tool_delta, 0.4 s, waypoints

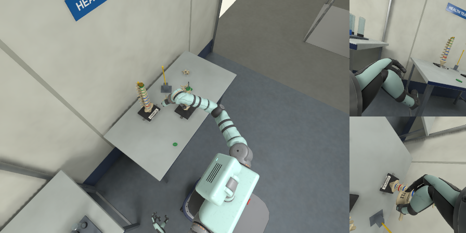R -84 1022 644, 5 79 61, -92 27 -28, 21, tips 13 14 104, 13 59 105, 6 37 53. L -135 1292 -23, 20 39 90, 93 20 -30, 34, tips 13 -7 93, 13 -72 93, 5 -37 62. Base. Camera 2056, -3 89 46, 100 4 0

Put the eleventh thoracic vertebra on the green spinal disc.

R432374480463484478485t502517497i502484495m500500501 L500500500500500500501t501500500i500500500m500500500 B500500500
